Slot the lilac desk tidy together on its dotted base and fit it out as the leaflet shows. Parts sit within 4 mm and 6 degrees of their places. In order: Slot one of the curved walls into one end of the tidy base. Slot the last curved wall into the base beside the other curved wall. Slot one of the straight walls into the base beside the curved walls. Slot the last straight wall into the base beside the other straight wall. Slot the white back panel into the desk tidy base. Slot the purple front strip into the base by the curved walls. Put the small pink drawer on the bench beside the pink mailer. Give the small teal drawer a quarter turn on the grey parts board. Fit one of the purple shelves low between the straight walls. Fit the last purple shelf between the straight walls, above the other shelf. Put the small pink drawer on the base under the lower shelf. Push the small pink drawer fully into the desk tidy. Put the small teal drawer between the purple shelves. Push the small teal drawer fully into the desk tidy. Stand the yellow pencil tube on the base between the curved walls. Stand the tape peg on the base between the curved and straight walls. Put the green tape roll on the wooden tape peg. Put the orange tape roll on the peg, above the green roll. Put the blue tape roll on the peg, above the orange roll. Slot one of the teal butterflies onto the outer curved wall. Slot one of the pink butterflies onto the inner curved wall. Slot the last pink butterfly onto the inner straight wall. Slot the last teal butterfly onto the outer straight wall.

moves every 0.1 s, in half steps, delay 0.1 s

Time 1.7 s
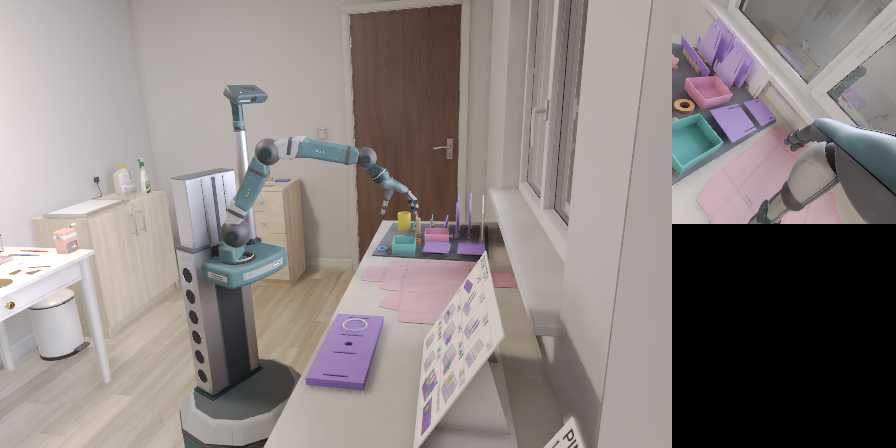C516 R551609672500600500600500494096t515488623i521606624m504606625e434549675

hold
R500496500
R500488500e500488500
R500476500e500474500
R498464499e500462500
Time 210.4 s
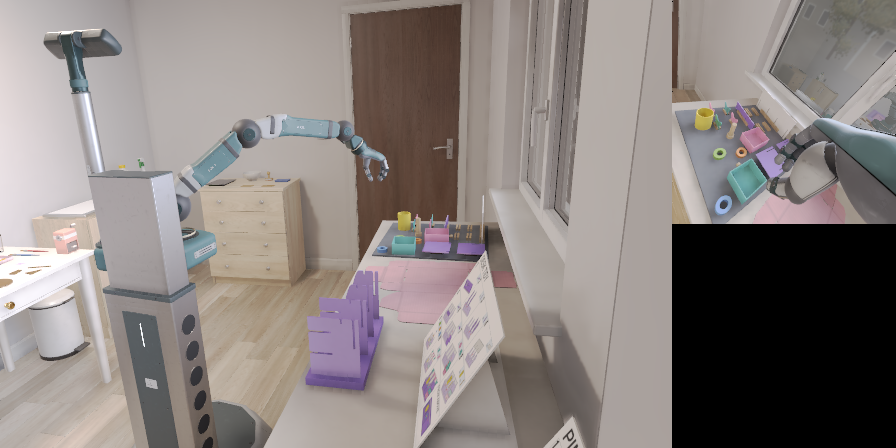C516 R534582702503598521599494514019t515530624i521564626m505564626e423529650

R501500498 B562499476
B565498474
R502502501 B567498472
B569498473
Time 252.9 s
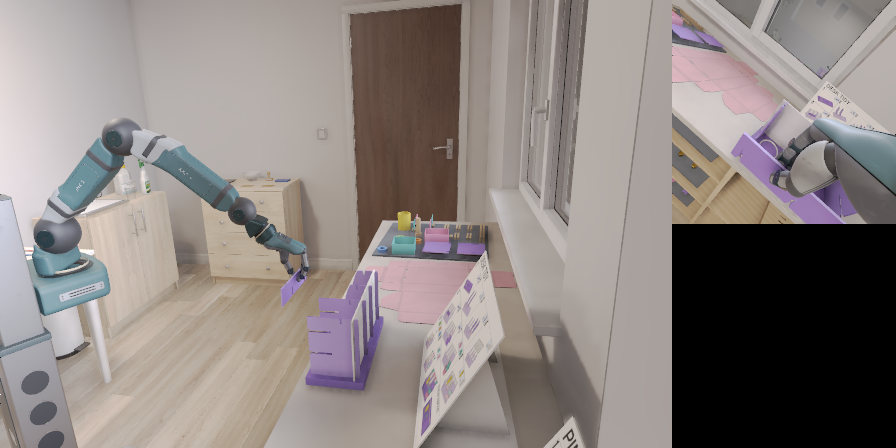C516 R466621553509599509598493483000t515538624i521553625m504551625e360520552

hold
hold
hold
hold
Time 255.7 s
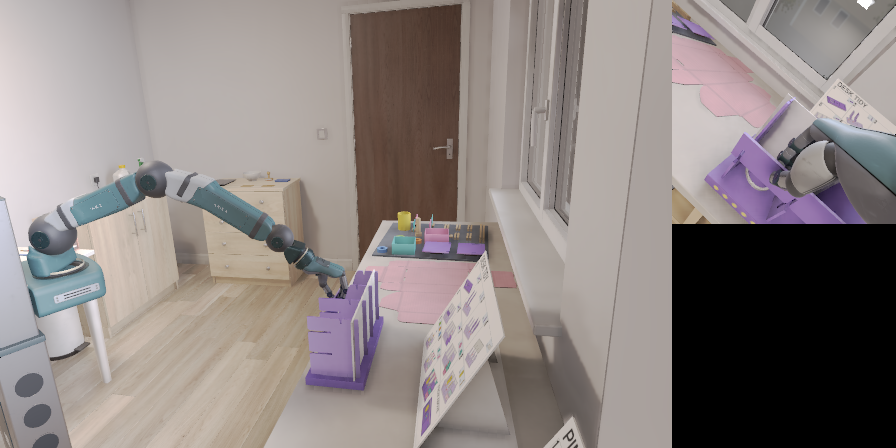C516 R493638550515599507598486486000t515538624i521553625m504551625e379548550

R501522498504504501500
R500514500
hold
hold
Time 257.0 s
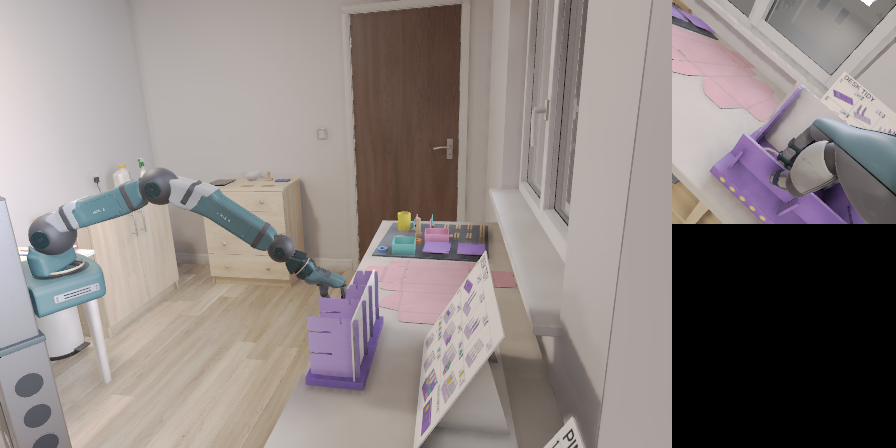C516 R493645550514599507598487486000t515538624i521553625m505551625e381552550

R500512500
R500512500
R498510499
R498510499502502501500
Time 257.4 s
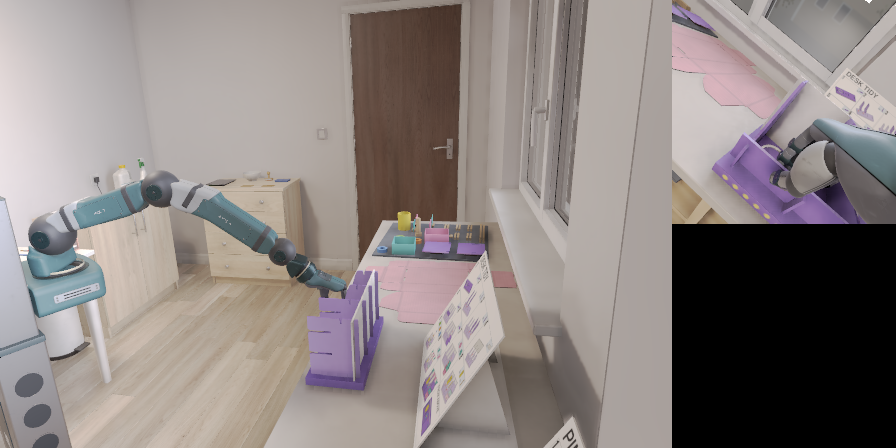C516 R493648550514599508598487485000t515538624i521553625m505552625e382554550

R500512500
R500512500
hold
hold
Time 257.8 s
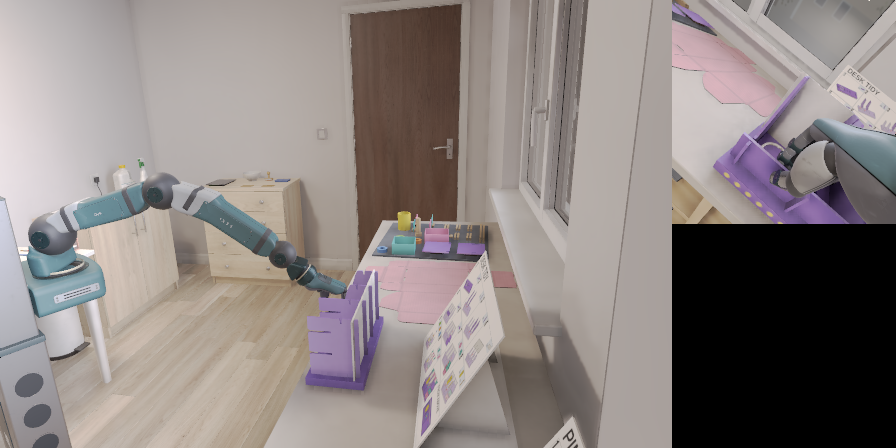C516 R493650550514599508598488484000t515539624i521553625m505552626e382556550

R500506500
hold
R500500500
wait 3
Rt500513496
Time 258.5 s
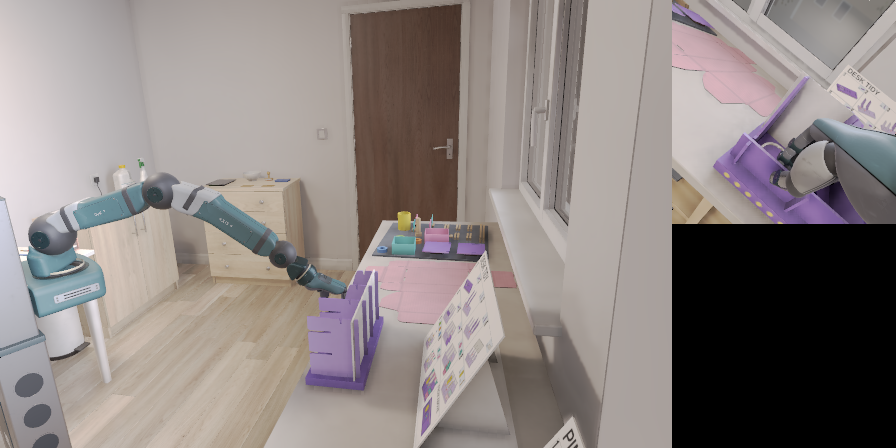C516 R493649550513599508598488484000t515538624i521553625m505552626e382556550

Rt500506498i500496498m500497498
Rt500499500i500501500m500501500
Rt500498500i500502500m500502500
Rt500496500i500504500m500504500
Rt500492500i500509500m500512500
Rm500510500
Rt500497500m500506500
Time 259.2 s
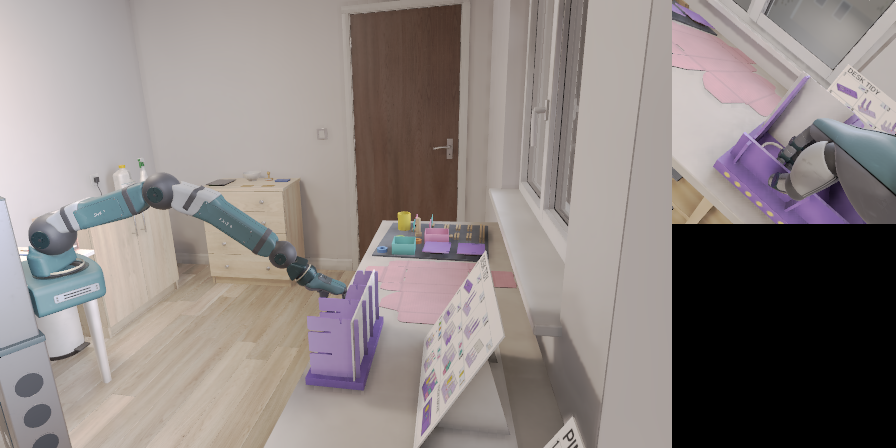C516 R493650550513599508598488484009t515533624i521558625m504558626e382556550

hold
hold
hold
R500488500
R500468500
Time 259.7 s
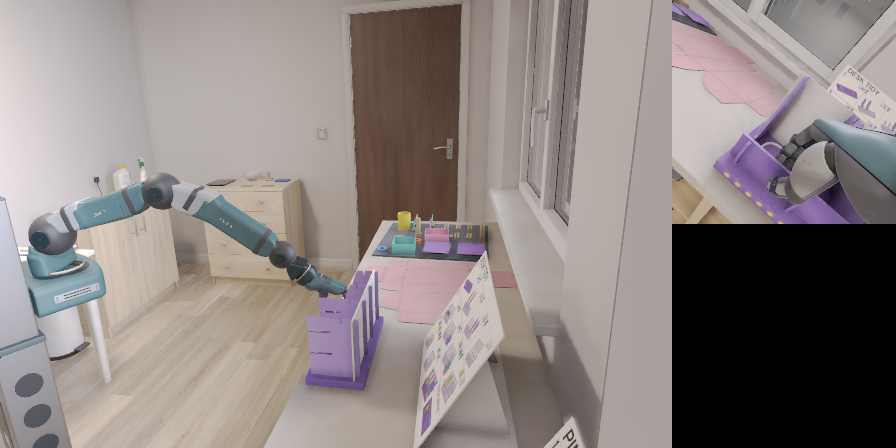C516 R493650550513599508598488484018t515530624i521563625m504564626e382556550

R498454499
R497452500
R500464500
R500484500
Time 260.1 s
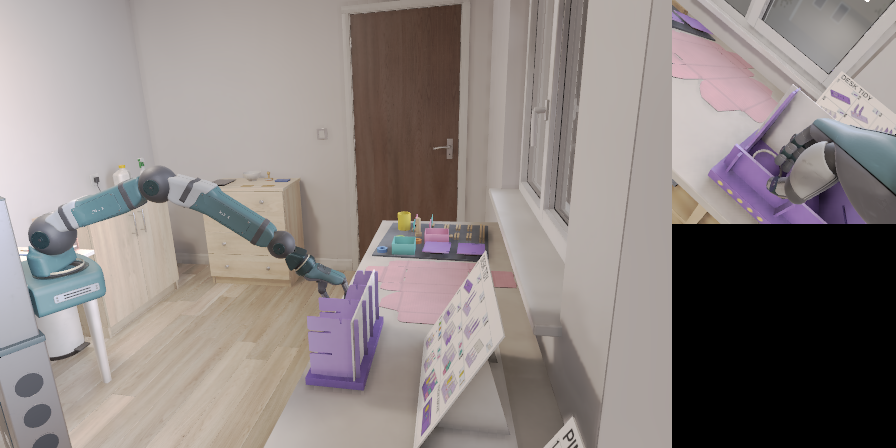C516 R493642549514599508598488484018t515530624i521563625m504564626e380550550

hold
hold
R500474503
R500446507
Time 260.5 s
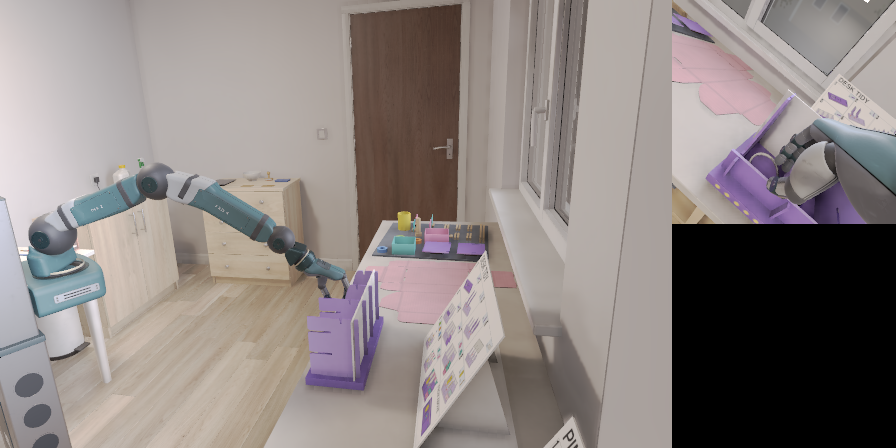C516 R493639549513599508598488484018t515530624i521563625m504564626e379549550

R498424523497492498500
R498418545492486497500
R497436569488478496500
R498462589485472497500
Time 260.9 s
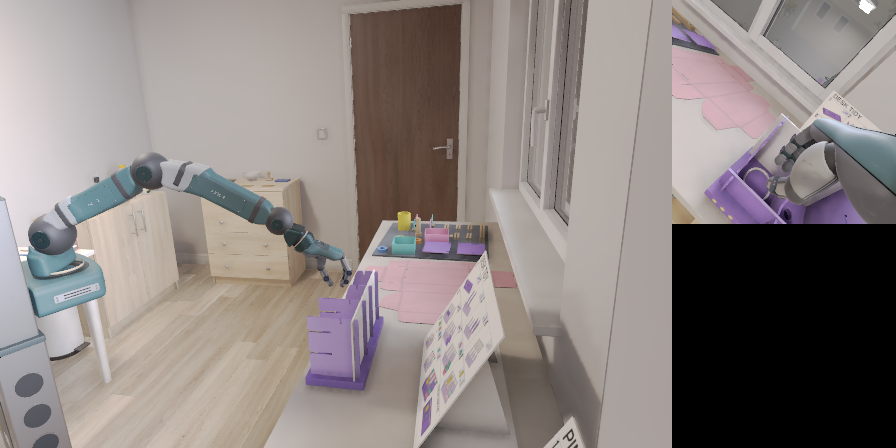C516 R493624555515599507598486489018t515530624i521563625m504564626e376541552

R498482596483470496500
R497494598485468494500
R497500598485470494500
R495500600483470493500
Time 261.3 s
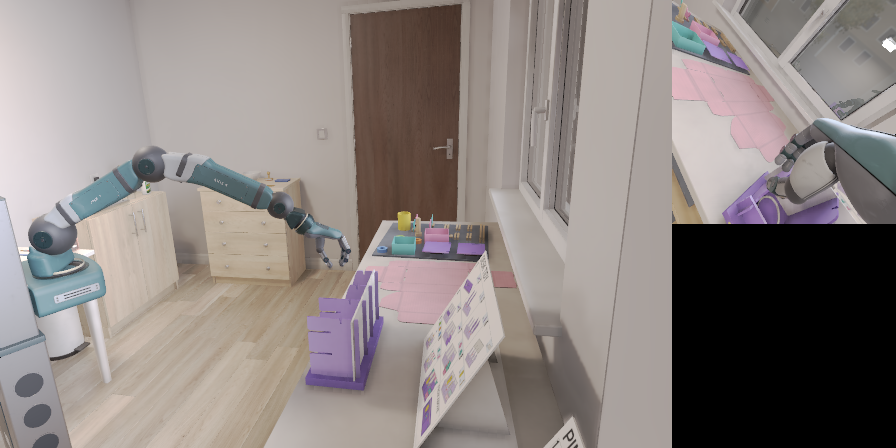C516 R492619574518598498598483514018t515530624i521563625m504564626e374539560

R495500600483470493500
R495500600484470491500
R493500600484470491500
R492500602484470491500
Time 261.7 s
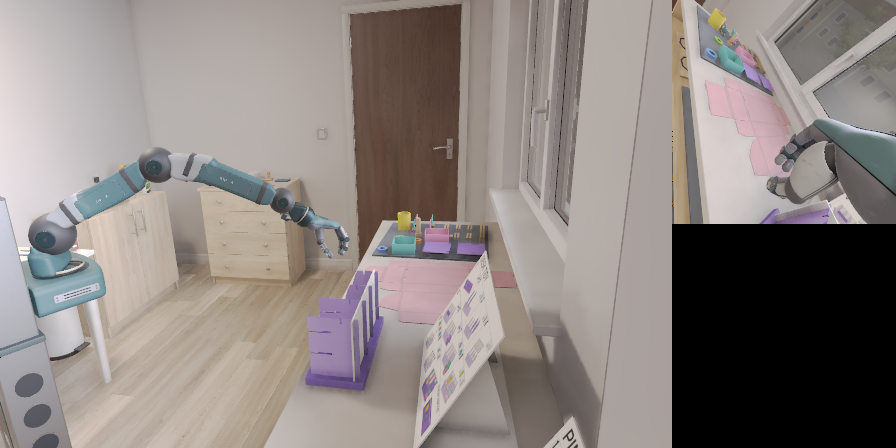C516 R492619595524597491590481538018t515530624i521563625m504564626e374541568

R488500600485470490500
R483500600485470490500
R478500600484470488500
R474502599484470488500
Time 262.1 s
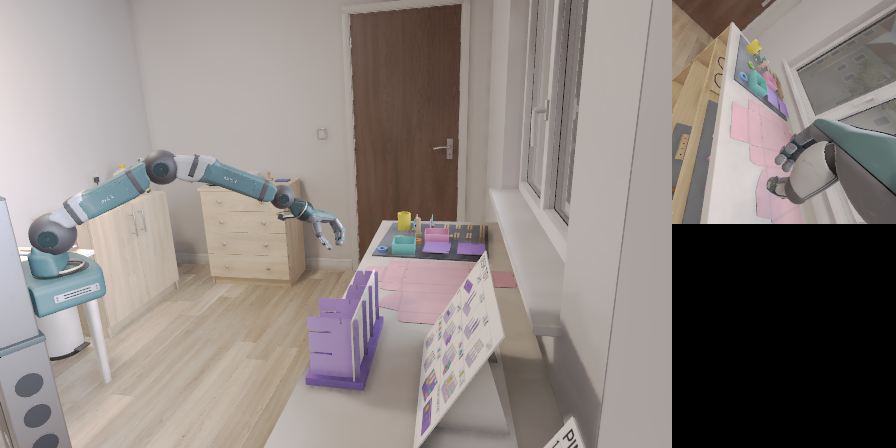C516 R491619614533593486579481558018t515530624i521563625m504564626e373544577

R468500597486470488500
R463500597486470488500
R461500597485470487500
R459502596486470485500
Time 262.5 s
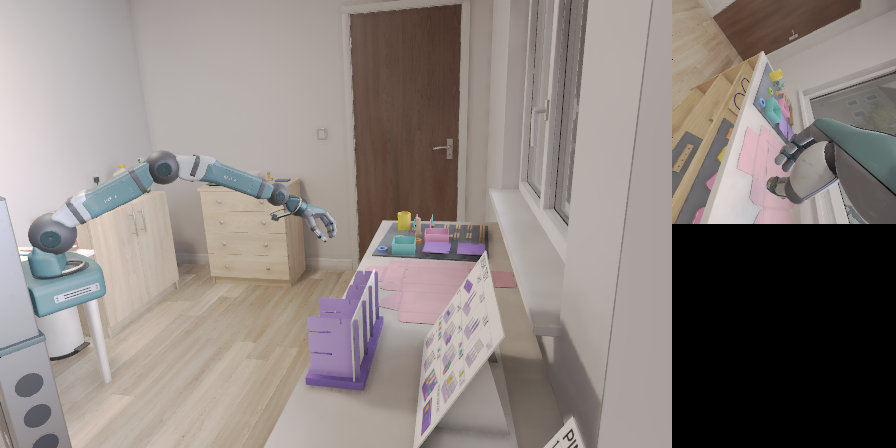C516 R484619637546587484560483578018t515530624i521563625m504564626e371545586

R457502595488472486500
R456502596488472486500
R457500599486470485500
R455502598486470485500
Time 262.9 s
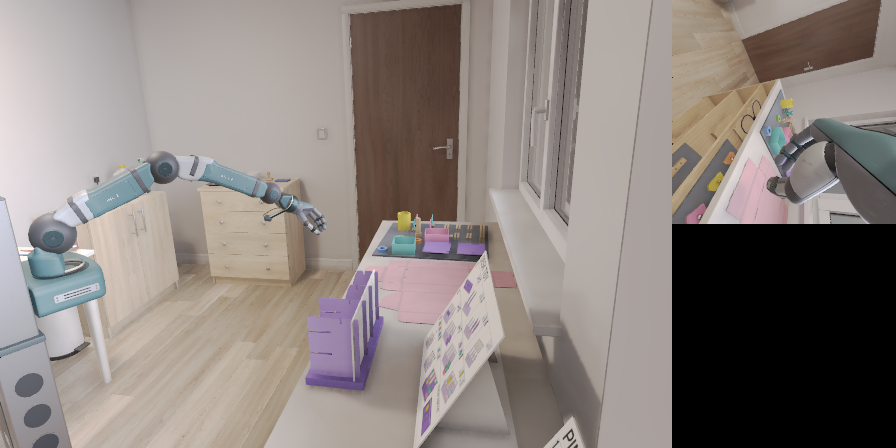C516 R476619658558580486539487591018t515530624i521563625m504564626e367547594

R455504598487472484500
R457512595487472484500
R463536584490476486500
R471562565493482490500
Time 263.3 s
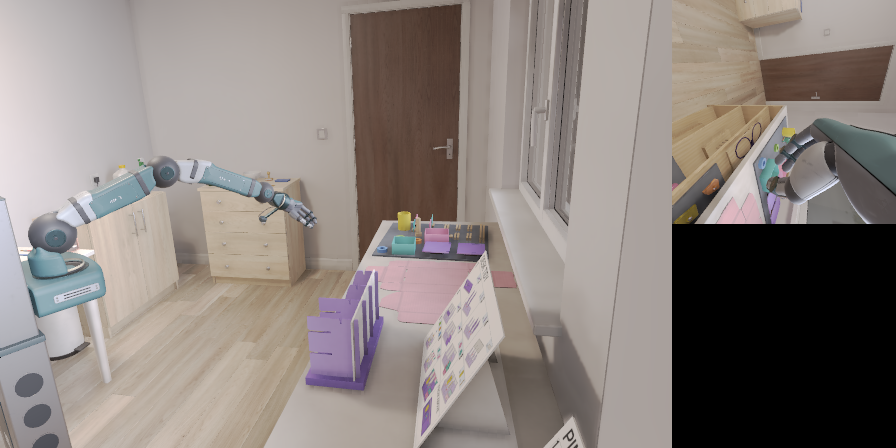C516 R467620680570571492517494598018t515530624i521563625m504564626e363552603

R482566539496490492500
R490556517
R497532505501498498500
hold
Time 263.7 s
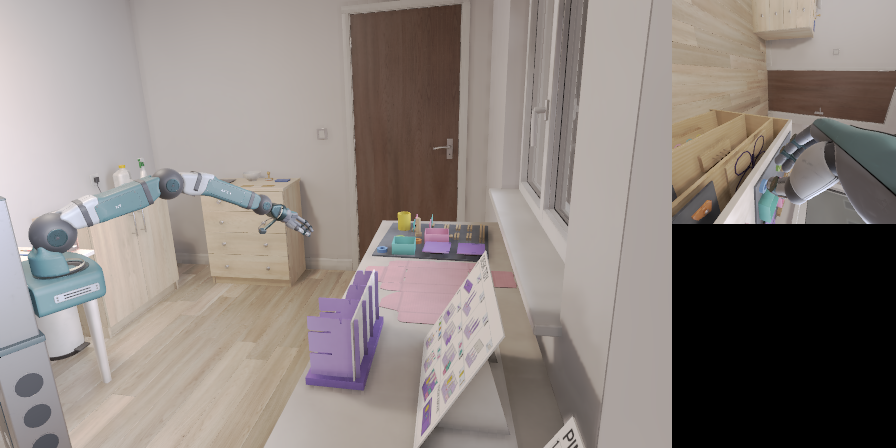C516 R463632689574567496508497600018t515530624i521563625m504564626e363562608

R499500502500500500500
hold
B501500499
B506500493
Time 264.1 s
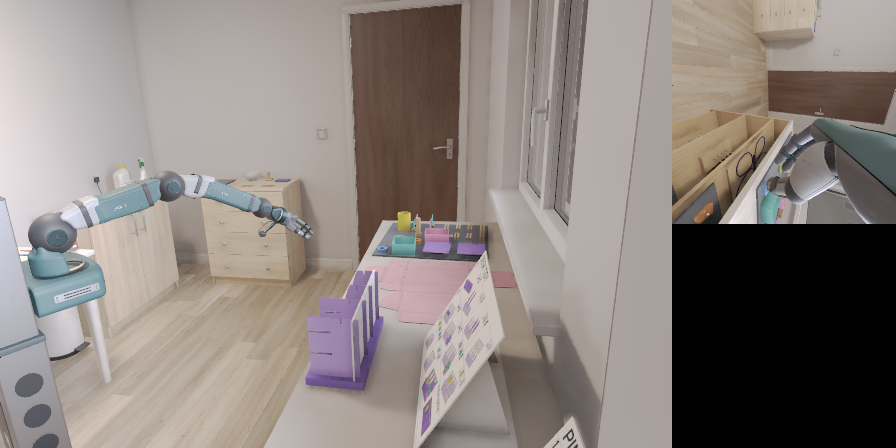C516 R463634689574567496508497600018t515530624i521563625m504564626e363563608

B517500480
R503502500 B529499465
R507504500 B540498452
R506502499 B550497443
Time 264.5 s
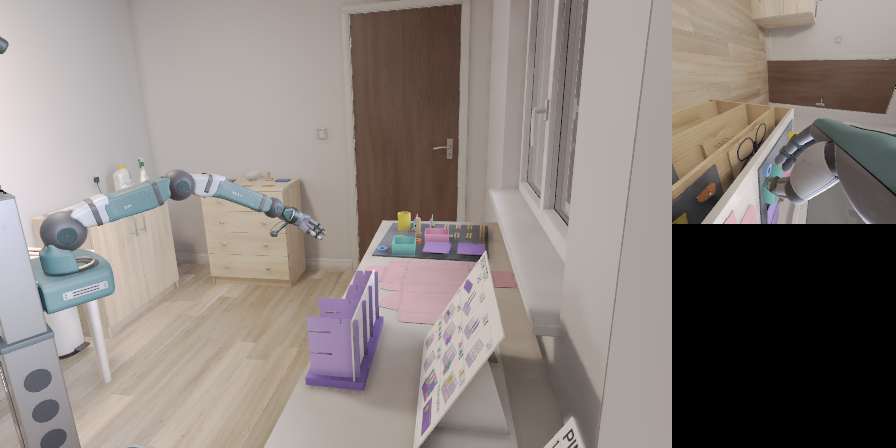C516 R480634682574567490516497599018t515530624i521563625m504564626e372563609

B557497436
R503504500 B560496431
B562496427
B562496428
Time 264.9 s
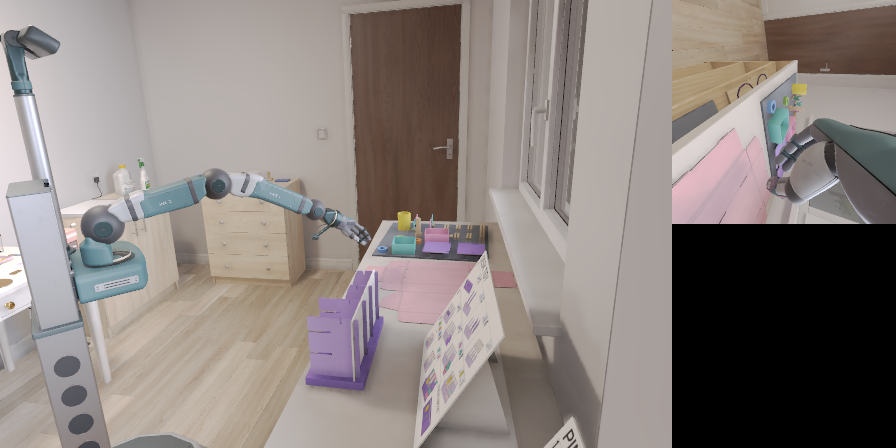C516 R524634657570567475536497593018t515530624i521563625m504564626e401563608

B560496432
B554497438
B545497448
R496496499 B536498458
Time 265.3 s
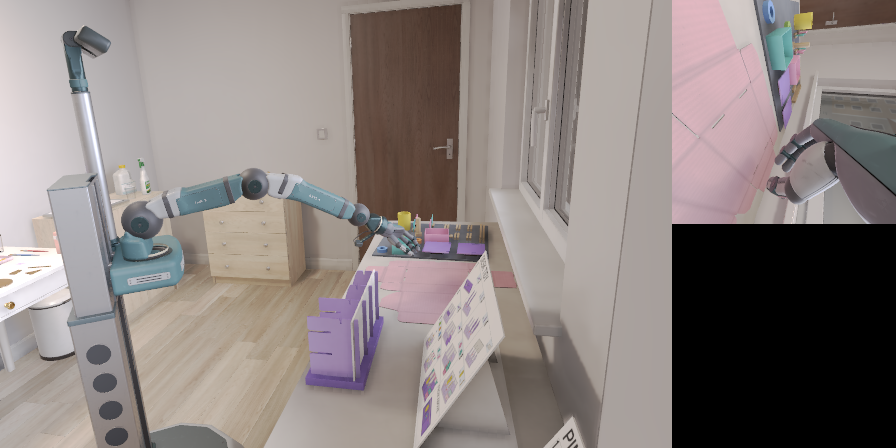C516 R558634629565567463552497586018t515530624i521563625m504564626e432563601

R497496500 B525499473
R498496503 B513499487
R495496504 B507499499
B512499512
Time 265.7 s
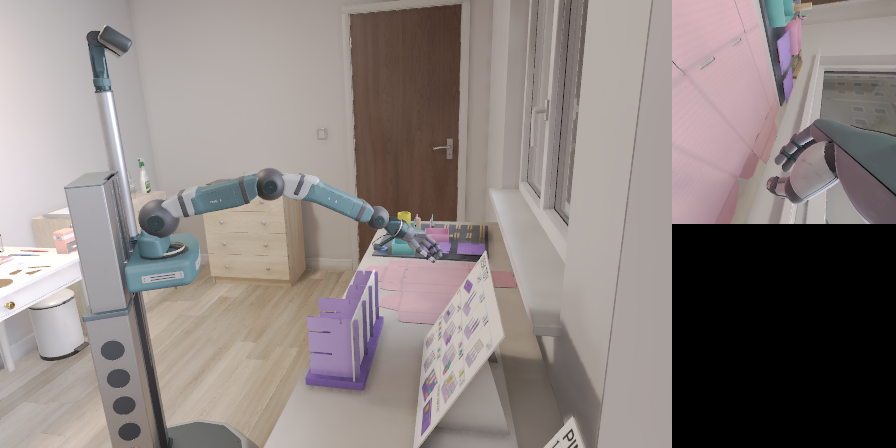C516 R573634612561567457559497580018t515530624i521563625m504564626e445563596

B524500524
R505504503 B536501536
B546501545
B554502552
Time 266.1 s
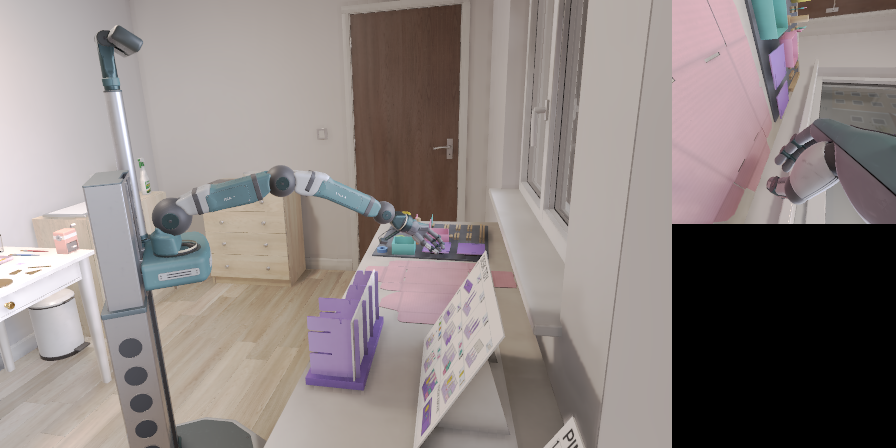C516 R581634634564567463553497585018t515530624i521563625m504564626e453563605

R502502501 B559503559
B563504562
B564504562
R500498500500500500500 B562503559
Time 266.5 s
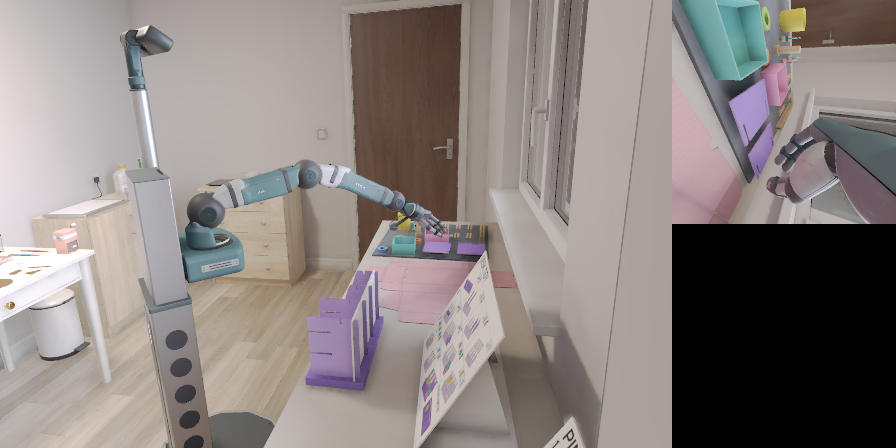C516 R592634683570567474537497593018t515530624i521563625m504564626e471563631

B557503554
R498498499 B550503548
B540502539
R500498497 B530501527
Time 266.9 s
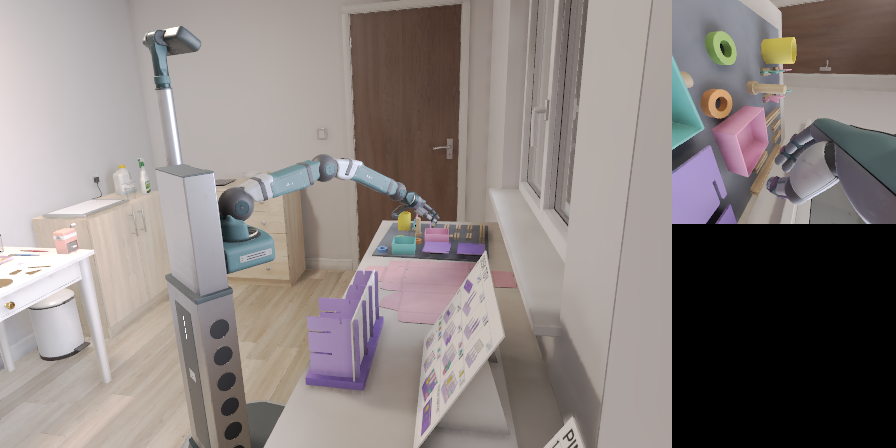C516 R595634728573567486522497598018t515530624i521563625m504564626e484563659

B518501516
R499498494
R498498496
hold
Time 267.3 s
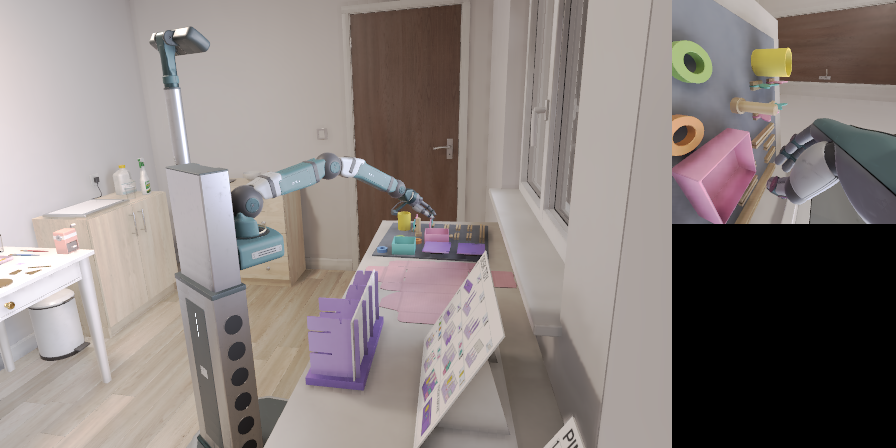C516 R595634740573567488518497598018t515530624i521563625m504564626e487563669

hold
hold
hold
hold
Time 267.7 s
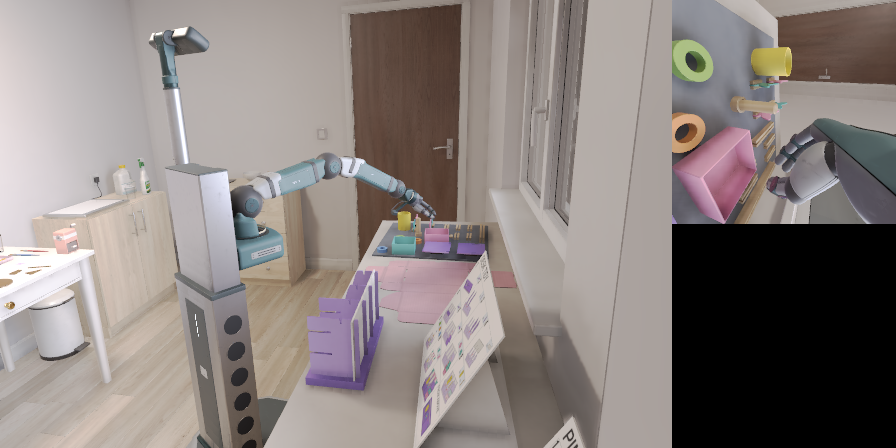C516 R595634739574567488518497598018t515530624i521563625m504564626e487563669

Rt500496501i501506501m500501500
Rt500478502i501526500m499515501
Rt499457497i501546493m499539497
Rt499446486i500550486m500551490
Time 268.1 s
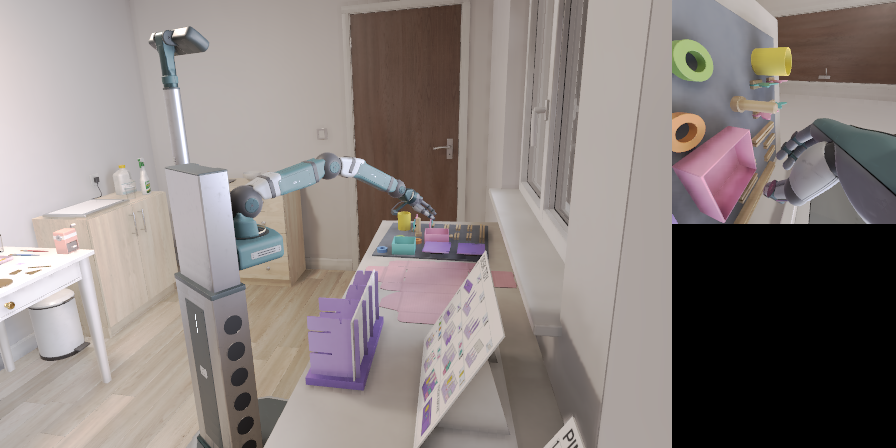C516 R595634739574567488518497598045t515517626i522581626m504574626e487563669

Rt498457483i499538483m500547483
Rt498475484i499522487
Rt501490491m500514491
hold
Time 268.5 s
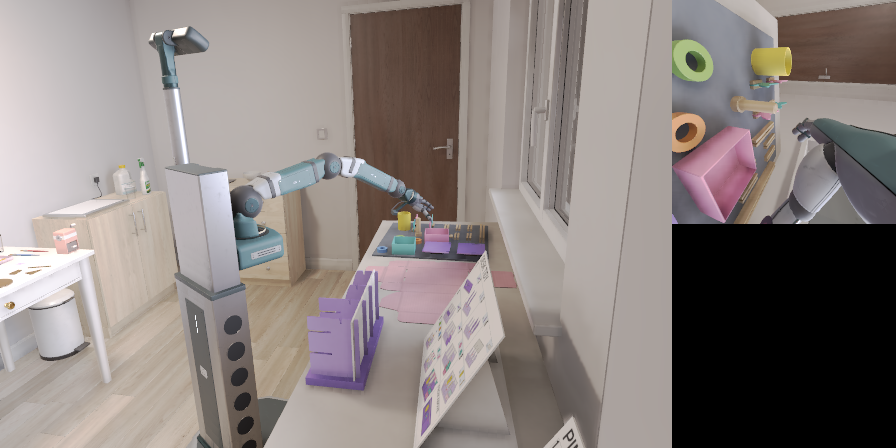C516 R595634739574567488518497598096t513466609i521628608m504627611e487563669

Rt502501501i500497502m500498502
R505512496500500500500t501509508i500487510m500488510
R513526489500502500500t500512510m500488510
R518536486t500511508i500489509m500487509
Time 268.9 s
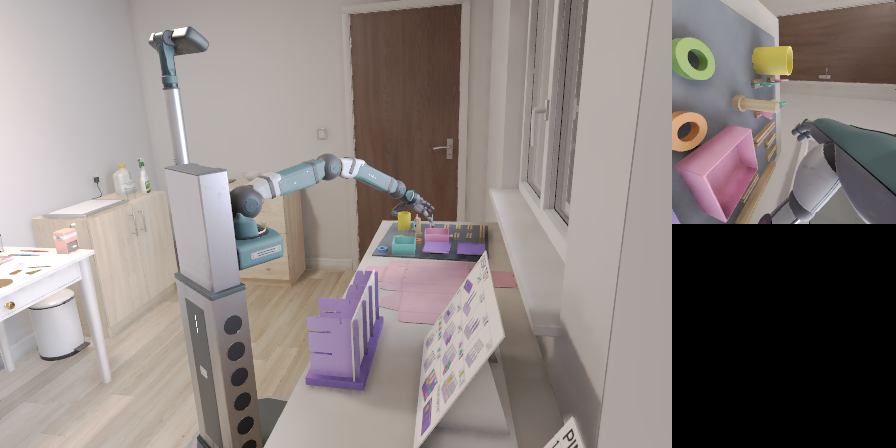C516 R596636739574567488519497598096t515469612i521622613m504623615e488564669

R519534487500502500500t500507504i500490507m500494504
R511524491t500505502i500494503m500494503
Rt500504501i500495502m500496502
R500500500500500500500t500505503
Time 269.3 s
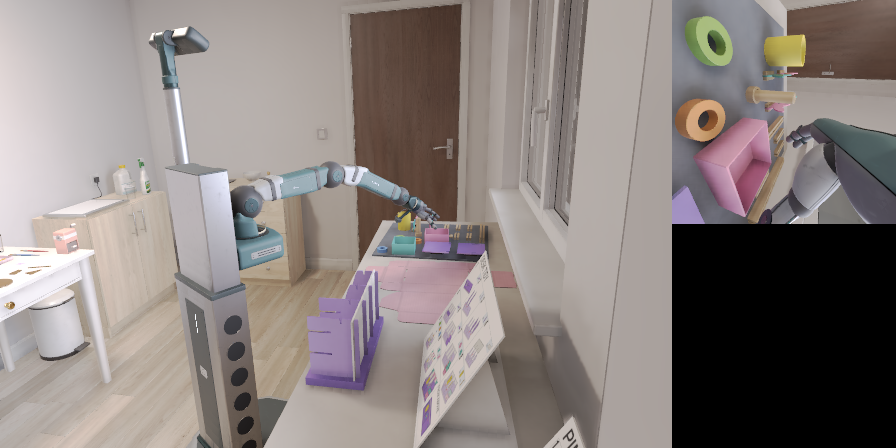C516 R599642736573567487520498598096t515480618i521611621m504613622e490571668

Rt500499500i500497502
Rt500494497i500500501
R500506500t500502501
R500524500t500508503i500498501m500498501
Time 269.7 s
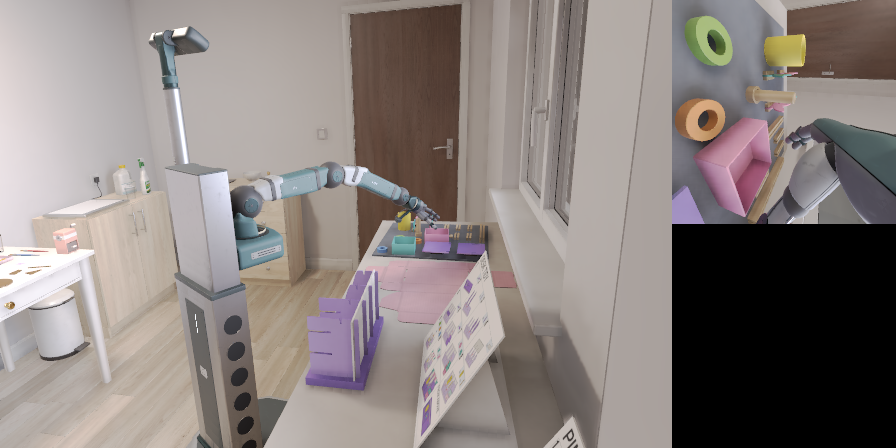C516 R599642736573567487520498598096t515480619i521609622m504611623e490571668

R500544500t500503501i500500499m500500501
R500550500t500502501i500499500
R500546500t500499500i501502499m500501500
R500526500
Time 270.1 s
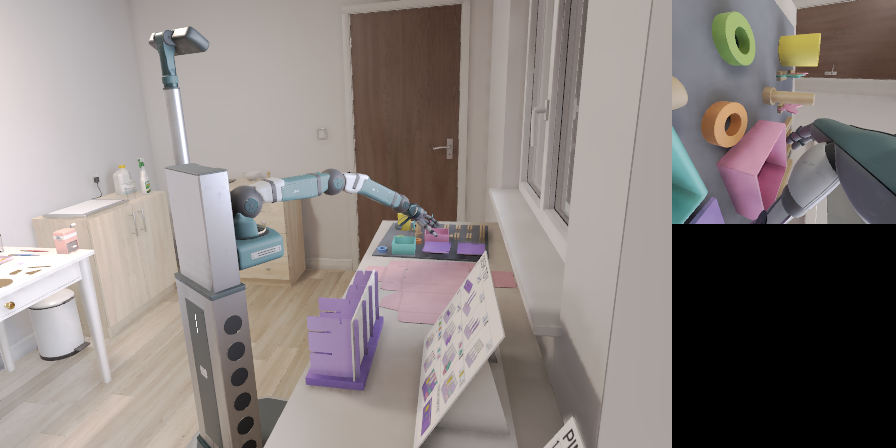C516 R599651736573567486520498598096t515484621i521609622m504611624e490578668

hold
hold
Rt500505503i500495503m500494502
hold
Rt500505502i500495502m500494501
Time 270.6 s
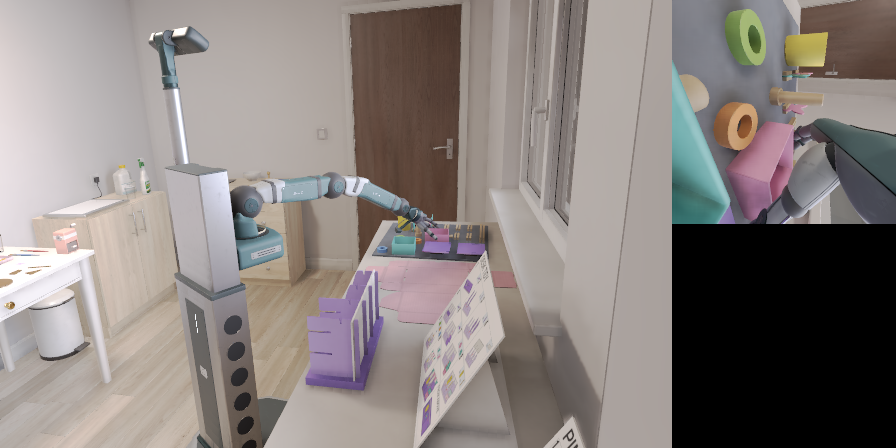C516 R599653736573567487520498598096t515485622i522609622m504609624e490581668

Rt500499500i499500500m500495500
Rt500499500i500501500m500495500
Rm500495500
Rm500495500
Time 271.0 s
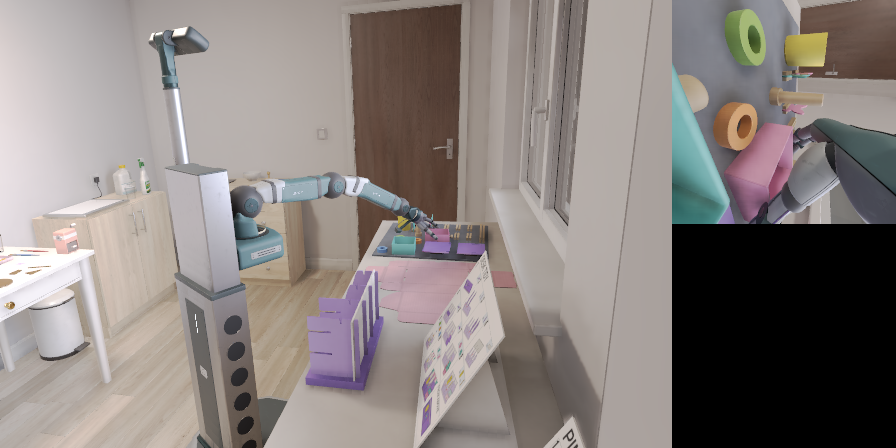C516 R599653736573567487520498598096t515486622i521608623m504602625e490581668

Rm500495500
Rm500495500
Rt500506502i500496501m500499500
Rt500513503i500492502m500498500
Rt500519504i500490503m500496500
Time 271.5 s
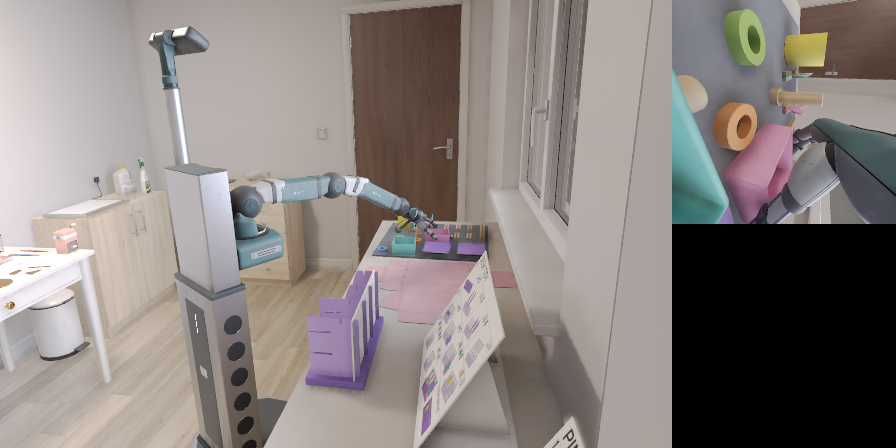C516 R599653736573567487520498598096t515485622i521606624m504597625e490581668

Rt501519504m500495500
Rt503519505i500489503m500492500
hold
Rt504519504
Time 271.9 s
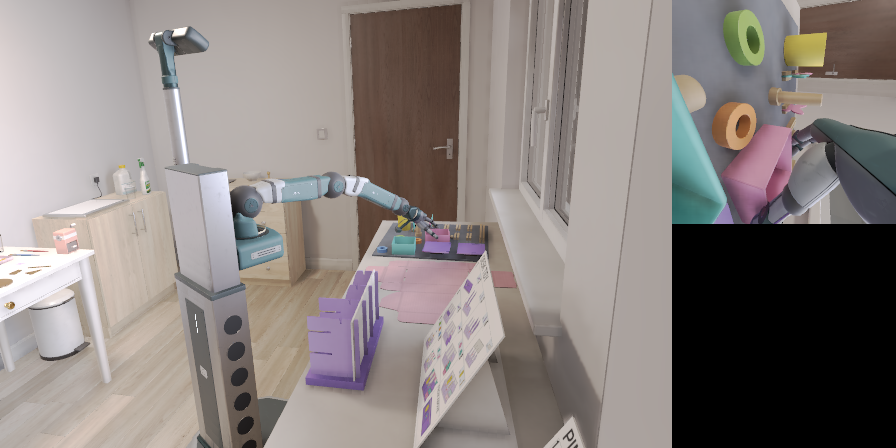C516 R599652736573567487520498598093t513490623i521602626m504594625e490581668

hold
R499502502
R499482502
R500462497
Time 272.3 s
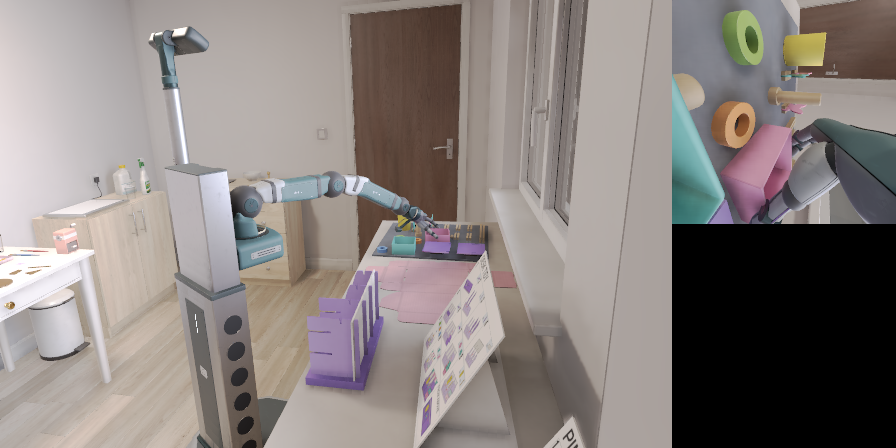C516 R599652736573567486520498598092t514491624i521601626m504594625e490580668

R499448474500504500500
R498450444500506500500t500512502i500494501
R499460418500510500500t499505500i500496500m500498500
R500474407500512500500t499489497i500508497m500495500
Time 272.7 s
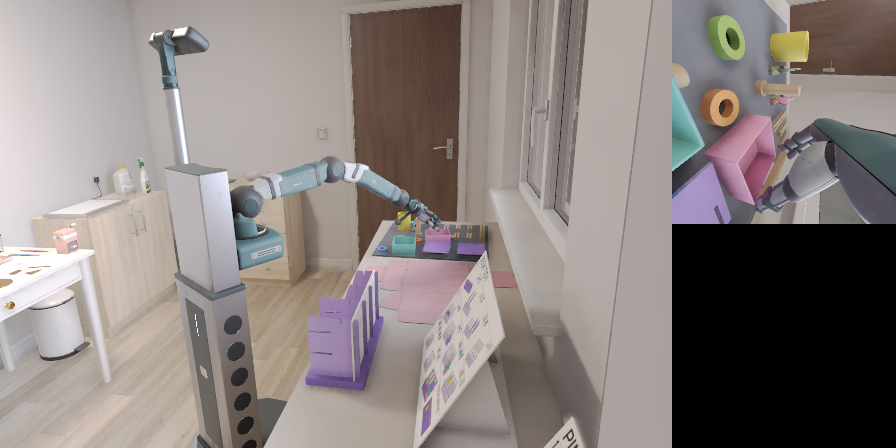C516 R598641727573567484523498597065t516509627i521590628m504588625e490566666

R501488440i500507497m500495500
Rt500491498i500504498m500495500
Rt500500499i500497499m500495500
R501500498i500495500m500495500
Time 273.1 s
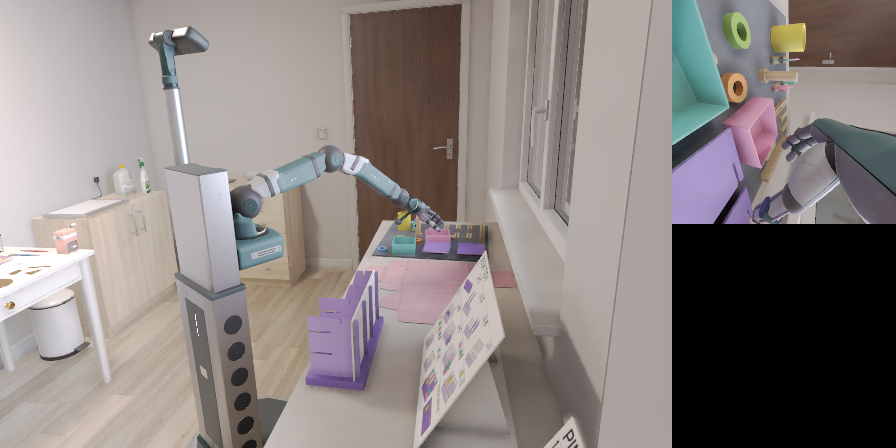C516 R598639717572567481527497596075t515499625i521596625m504582625e490556661

Rt500503500i500495500m500495500
Rt500504500i500494500m500495500
Rt500504500i500495500m500495500
Ri500495500m500495500
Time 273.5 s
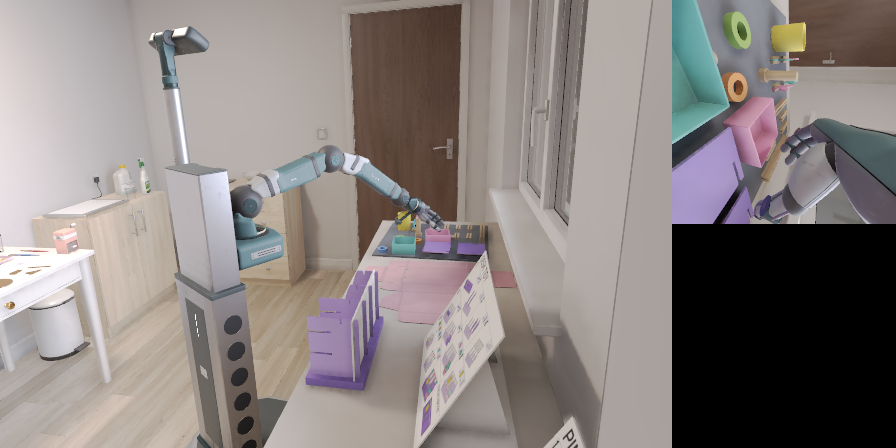C516 R598639717572567481527498596063t515503625i521588625m504575625e490556661

Rt500504500i500495500m500495500
Rt500504500i500495500m500495500
Rt500504500i500495500m500495500
Rt500504500i500495500m500495500
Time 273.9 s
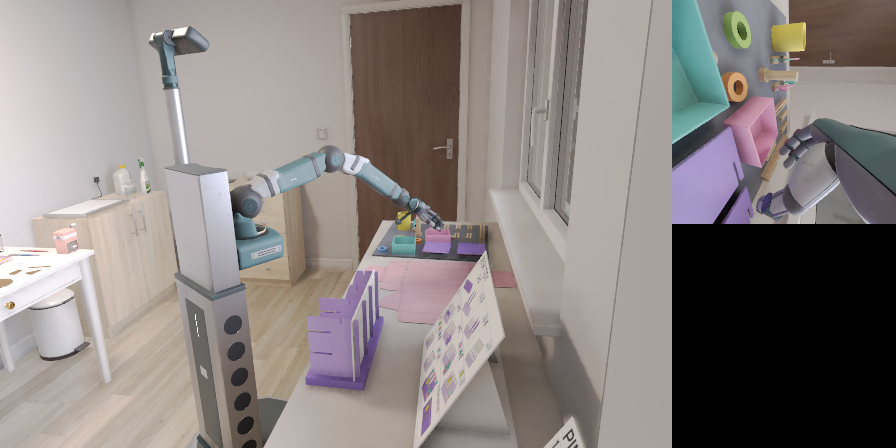C516 R598639717572567481527498596053t515508625i521582625m504569625e490556661

Rt500505500i500495500m500495500
Rt500505500i500495500m500495500
Rt500505500i500495500m500495500
Rt500505500i500495500m500495500
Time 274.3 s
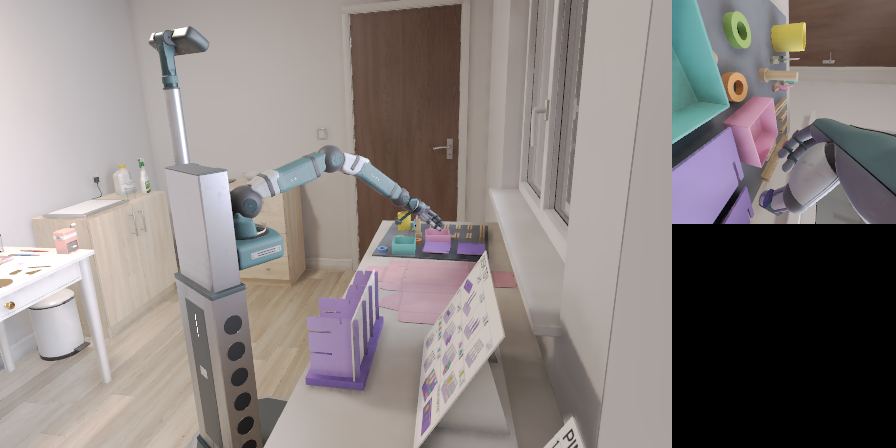C516 R598639717572567481527498596042t515512625i521576625m504563625e490556661

Rt500506500i500495500m500495500
Rt500506500i500495500m500495500
Rt500506500i500495500m500495500
Rt500506500i500495500m500495500
